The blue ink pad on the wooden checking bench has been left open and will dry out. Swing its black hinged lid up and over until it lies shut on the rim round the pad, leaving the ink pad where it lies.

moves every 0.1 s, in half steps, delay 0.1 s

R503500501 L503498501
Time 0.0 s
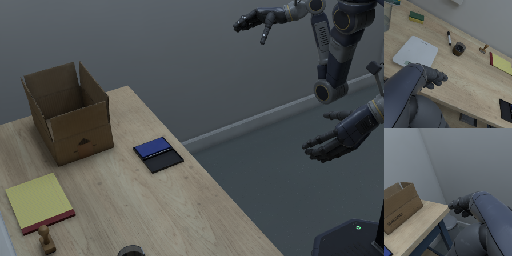C535 R535703677434554447430482569096t515488623i521606624m504606625r487607622l472604602e605754667 L564696525437553556554478581096t515512623i521394624m504394625r487393622l472396602e646733513

Lt507496501i500497499m500499500
Lt537474501i501491496m500491499r500496499
Lt557443487i503475486m500478495r499487495l497496497
Lt548419466i505470479m500462483r497472485l494491493
Lt508415454i504474478m500466480r496470480l490484486
Lt484442465m501480484l491484485
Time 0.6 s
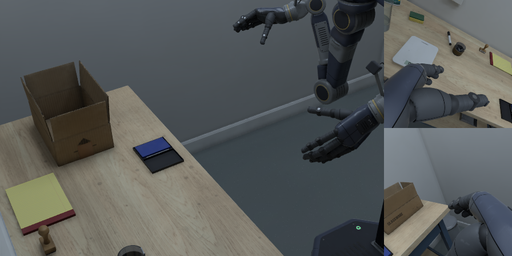C535 R535703678434554447430482569096t515488623i521606624m504606625r487607622l472604602e605754667 L564695525437553556554478581072t575457610i524372612m504368619r486377615l469393601e646733513

Li501495495m501492492r498491492l495493493
Lt489492496i501497497m500499499l498498497
Lt495503506i502506505m500524517r500512510
Lt491511513i502517513m500582518r503561522l502525514
Lt484517516i502523516m501605477r506598492l512568508
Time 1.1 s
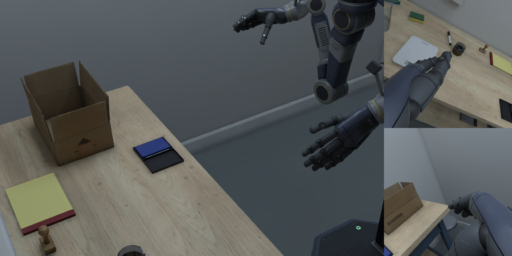C535 R535703678434554447430482569096t515488623i521606624m504606625r487607622l472604602e605754667 L564695525437553556554478581027t558400578i527362603m504355610r483360603l461380589e646733513

Lt477517511m501576442r506584449l516578473
Lt483510504i501510505m501527448r503539441l511550454
R503498501 Lt492505501i500508503l507513464
Lt499503501m500500494
Lm500499498r500499497l501499495
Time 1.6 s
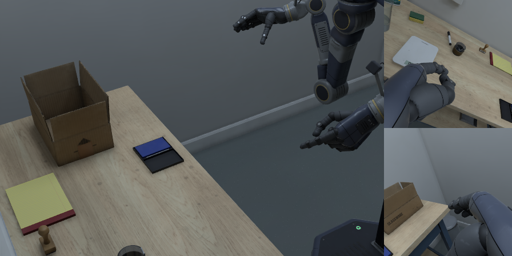C535 R535703678434554447430482569096t515488623i521606624m504606625r487607622l472604602e605754667 L564695525437553556554478581000t533420594i529387620m506460566r490463562l478464561e646733513

Rt507504501i500503499m500501500 Ll500499496
Rt537527501i501509496m500509499r500504499 Lt500501500
Rt557557487i503525486m500522495r499513495l497504497 Lt499501500
Rt548580466i505530479m500538483r497528485l494509493
Rt508585454i504526478m500534480r496530480l490516486
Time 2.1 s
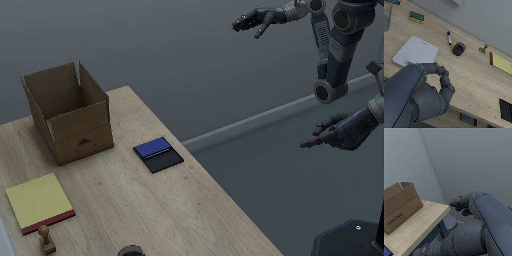C535 R535703678434554447430482569087t555515623i522616620m504618624r487612620l471605602e605754667 L564695525437553556554478581000t533422595i529390621m506459564r490462559l478463555e646733513

Rt485558465m501520484l491516485
Ri501505495m501508492r498509492l495507493
Ri501503497m500501499l498502497
Rt494497506i502494505m500470520r500488510l499498502
Rt491489513i502483513m500415517r503443522l502474514
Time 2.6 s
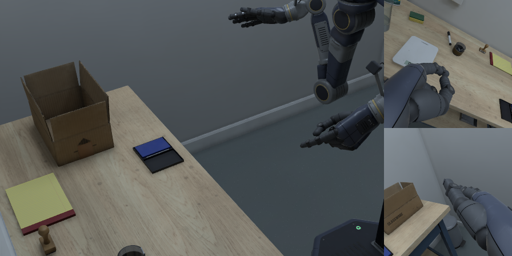C535 R535703678434554447430482569030t561601576i526639602m505653603r483644599l461618591e605754667 L564695525437553556554478581000t533422595i529390621m506459564r490462559l478463555e646733513

Rt483483516i502477516m501395473r506403495l511433505
Rt477483511m501428443r506415452l516424470
Rt483491504i501490505m501476449r502458440l511454450
Rt492497499i500492503l506489462
Rt499497501m500501493r501501489l503500489
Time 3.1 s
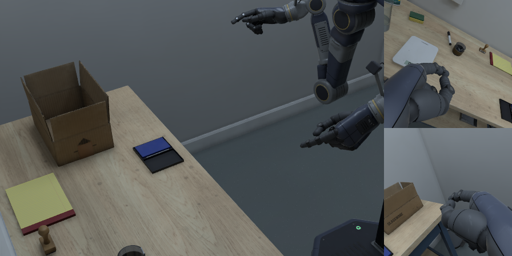C535 R535703677434554447430482569000t535581594i529615619m505539571r489536571l476536569e605754667 L564695525437553556554478581000t533422595i529390621m506459564r490462559l478463555e646733513

Rt500496502r500501497l501501496
R503502501t500497501l501500498 L503504501
R503512501e500512500 L503512501e500512500
R503522501l500500499e499526503 L503522501e499524498
R500534500e499536503 L502532499e497534499
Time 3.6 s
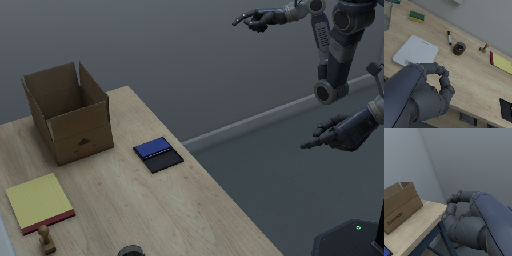C535 R535703678434554447430482569000t533578594i529610621m505540564r490538559l478537555e606755666 L564696525437553556554478581000t533422595i529390621m506459564r490462559l478463555e646734513

R500542500e504542494 L500542500e501542502
R503552501e510544483 L501552502e506550508
R503546501e506542489 L503546501e504546505
R503540501e502540499 L503538501e500540500
R503538501e499540503 L503536501e497540499
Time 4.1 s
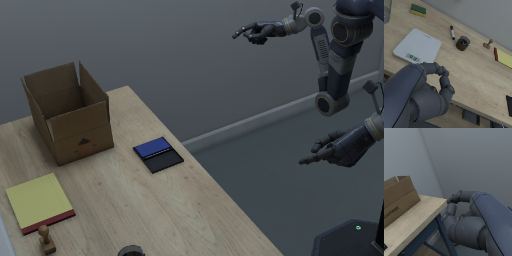C535 R535716677434554447430482569000t533578594i529610621m505540564r490538559l478537554e607766664 L563709525437553556554478581000t532422595i529390621m506459564r490462559l478463555e647746514

R503540501e498540501 L503538501e498540501
R503540501e500540500 L503540501e500542500
R503540501e502540499 L503542501e501542502
R503536501e499540503 L503538501e499538498
R503536501e497540503 L501536502e499538498
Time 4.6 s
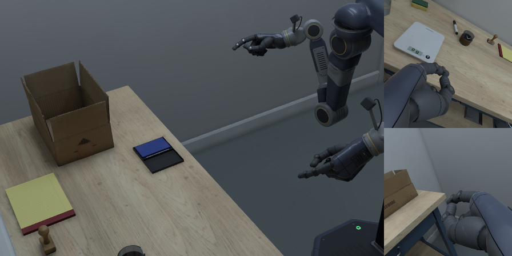C535 R535728677434554447430482569000t533578594i529610621m505540564r490538559l478537554e607777664 L564720525437553556554478581000t532422595i529390621m506459564r490462559l478463555e647757515

R501538502e498540501 L500538500e499538498
R501542502e501540497 L502540499e501540502
R503538501e500540500 L503536501e500540500
R503538501e500540500 L503538501e500540500
R503538501e498540501 L503538501e499538498
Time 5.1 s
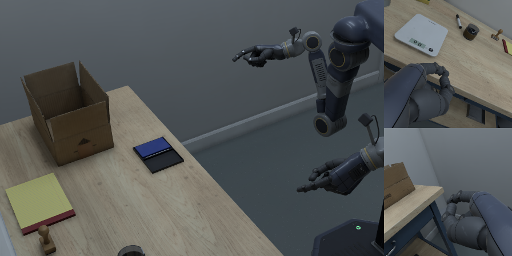C535 R535739678434554447430482569000t533578594i529610621m505540564r490538559l478537554e607788664 L564731525437553556554478581000t532422595i529390621m506459564r490462559l478463555e647768514

R502536499e497540503 L503536501e499538498
R502530499e492538512 L503530501e496532495
R501522502e488530518 L501520502e494524492
Re492516512 L501508502e496512495
hold
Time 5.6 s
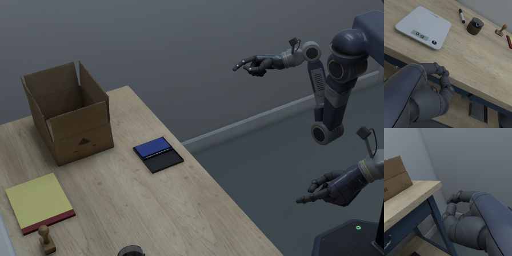C535 R535748677434554447430482569000t533578594i529610621m505540564r490538559l478537554e606798666 L564740525437553556554478581000t532422595i529390621m506459564r490462559l478463555e646777513

R503500501
hold
L502502499
R500500500 L500502500
R486504488506492499500 L485506515494506501500
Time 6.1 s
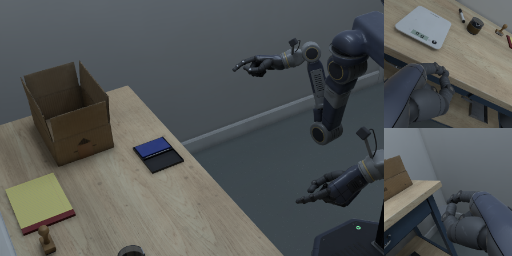C535 R535748678434554447430482569000t533578594i529610621m505540564r490538559l478537554e605798667 L564740525437553556554478581000t532422595i529390621m506459564r490462559l478463555e646778513

R469510474514484498500 L466514537483516501500
R449516461523476497500 L443520555474524500500
R434516452527468497500 L428522566467528499500
R427514446530464498500 L422522573465530500500e454476498
R426510445532464497500 L420520573465532500500e448470496
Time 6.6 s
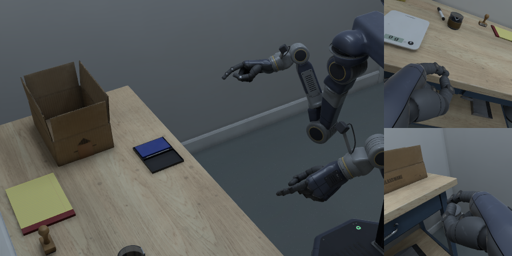C535 R526751671443562446420476555000t533578594i529610621m505540564r490538559l478537554e601797670 L554744534445561556565489575000t532422595i529390621m506459564r490462559l478463555e639776514

R424508445532466497500 L420518571465532500500e444464500
R422506446530466498500 L418514572464532502500e440458506
R422504444530464498500 L417514570464532502500e436456512
R419504443530464498500 L416514569466532502500e432452518
R417504444530466498500 L414514569466532502500e430448526
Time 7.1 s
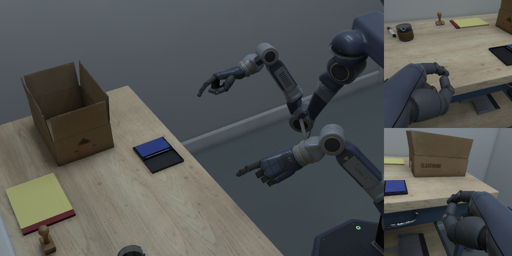C535 R503755654466581452406468512000t533578594i529610621m505540564r490538559l478537554e584789679 L530751555463581545586513549000t532422595i529390621m506459564r490462559l478463555e623765515

R416504442532466497500 L414514568466530502500e430444534
R415506443532464497500 L413516566466530502500
R415510443530464498500 L412520564464532502500
R421518449528468499500 L419526554468530501500
R434522459524474501500 L429530542472524501500
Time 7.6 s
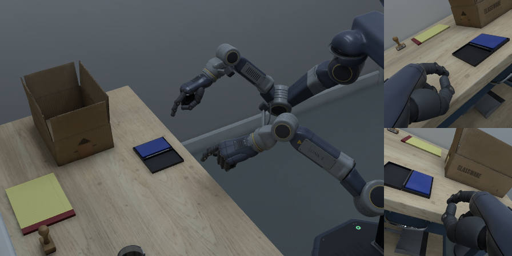C535 R482757641482593467407473475000t533578594i529610621m505540564r490538559l478537554e562772682 L508756572473592528596522518000t532422595i529390621m506459564r490462559l478463555e604750526

R452524470518480501500 L448530527479518502500
R471524484511486500500 L469528513486512504500
R488514492504492500500 L485518504493506503500
hold
hold
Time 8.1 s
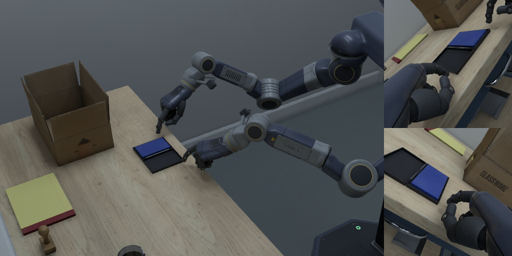C535 R467764633490598481414482452000t533578594i529610621m505540564r490538559l478537554e554764678 L492765580477597512597524494000t532422595i529390621m506459564r490462559l478463555e597745537

R503498501501502502500
hold
hold
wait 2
L504498498
R506496498 L506498498
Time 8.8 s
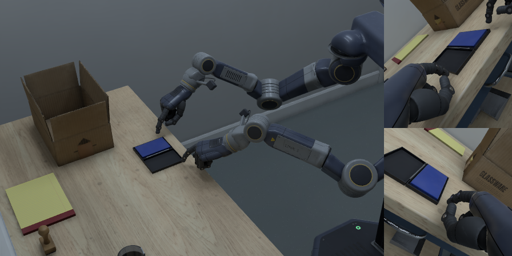C535 R467764633489598481414481452000t533578594i529610621m505540564r490538559l478537554e554764678 L492765580476596512597524494000t532422595i529390621m506459564r490462559l478463555e597745537

hold
L504498500
hold
hold
R503504497 L502504499502502499500
R504512494 L502510499
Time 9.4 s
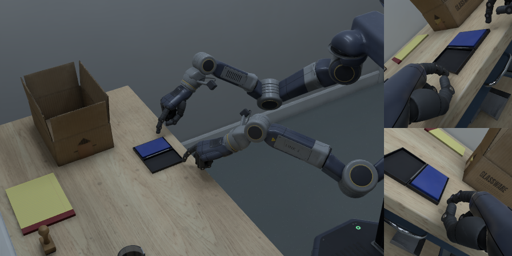C535 R467764633489598481414481452000t533578594i529610621m505540564r490538559l478537554e554764678 L492765580477596512597524494000t532422595i529390621m506459564r490462559l478463555e597745537

R506512493 L501512502
R508508492 L500510504
R507504491e502500504 L499506507
R507500491e499498503 L499500507
L500498504
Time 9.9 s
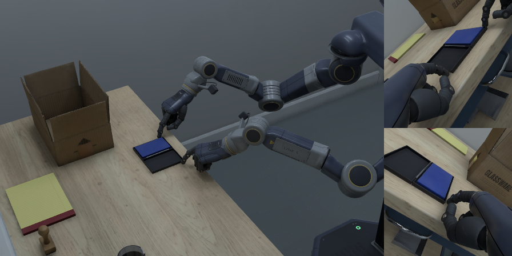C535 R468767631489598482414481452000t533578594i529610621m505540564r490538559l478537554e555766678 L492768581477597513597524494000t532422595i529390621m506459564r490462559l478463555e597746538

Li500501501
Ri500499501
hold
L503496501i501499500
Ri501500500 L503490501
L502484504i501498499
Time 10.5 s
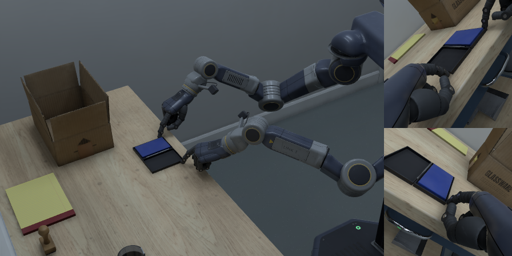C535 R469767631489598481414481452000t533578594i528609622m505540564r490538559l478537554e555766678 L491768581477596513597524494000t532422595i528392622m506459564r490462559l478463555e596746539

L501474506
R504498498500498500500 L499464509i501497499e490472507
Ri501501500 L495458513
Ri502501500 L494460518i502497499
L497476514
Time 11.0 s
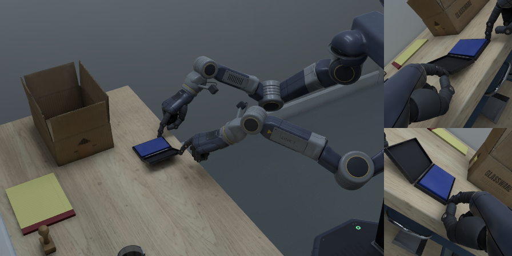C535 R468767631489598481414481452000t533578594i527610622m505540564r490538559l478537554e555766678 L490760583477596513597524494000t532422595i527391622m506459564r490462559l478463555e595740540

Ri503501499 L501492506i503498498
Ri503500499
Ri504501499 Li503499499
Ri504500500 Li503500500
hold
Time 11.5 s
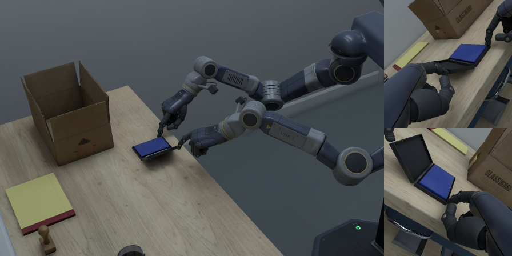C535 R468767631489598481414481452000t533578594i528610621m505540564r490538559l478537554e555766678 L489757585476596513597524494000t532422595i528388620m506459564r490462559l478463555e594738542

Ri504500500
L502500504
L497490512499500503500i503501501
L491480524500500504500
L485476535501500506500i502502501
L481480541499500507500
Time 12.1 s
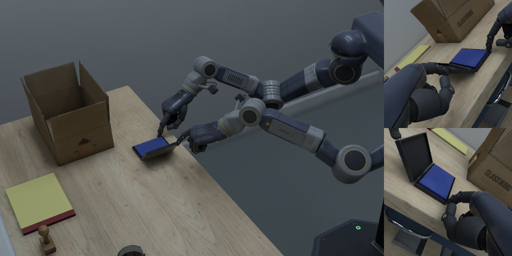C535 R468767631489598481414481452000t533578594i528610621m505540564r490538559l478537554e555766678 L488754587474596513596527495000t532422595i530388621m506459564r490462559l478463555e593737544

L478486544499500507500
L477494547501498508500i500504501
L477502549501498508500
R502496504 L477510547499498509500i499503501
R502488519i499500500 L476518545499498509500i499502501
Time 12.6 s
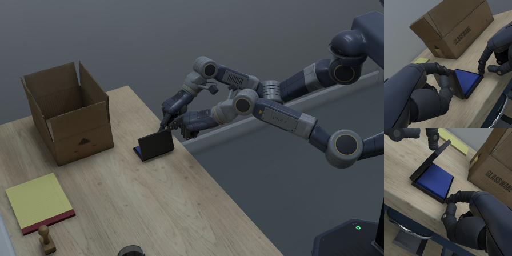C535 R469767630489598481415481452000t533578594i531610621m505540564r490538559l478537554e555766678 L481751600467593513594534496000t532422595i531391621m506459564r490462559l478463555e590733556

R503478538i498500500 L481526541499500509500i499499500
R507472551i498500500 L490534526500500511500i499498500
R512468558i498500500 L497540512500498511500
R514464564i499500500 L501540502
R515462565 L504534500502500504500
